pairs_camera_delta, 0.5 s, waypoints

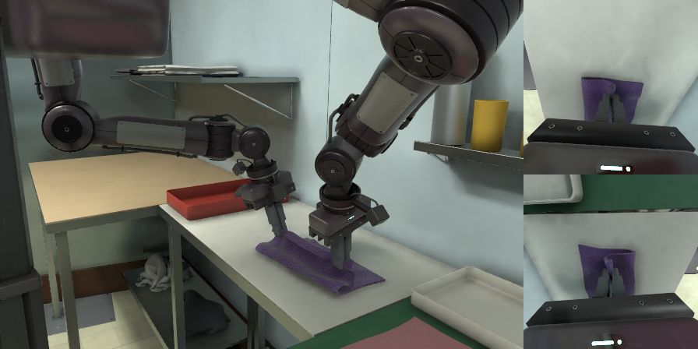R 149 159 768, 11 88 47, -79 36 -49, 5. L 41 122 924, 28 93 25, 79 -37 50, 4. Base. Camera 388, 0 -97 -24

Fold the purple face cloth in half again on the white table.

R: position x=+6 y=+2 z=+5 rotation rx=+0.1 ry=+0.1 rz=-0.1 grip=-5 | L: position x=+7 y=+1 z=+6 rotation rx=+0.1 ry=+0.0 rz=-0.3 grip=-4 | base forward=+0 left=+0 turn_left=+0.0
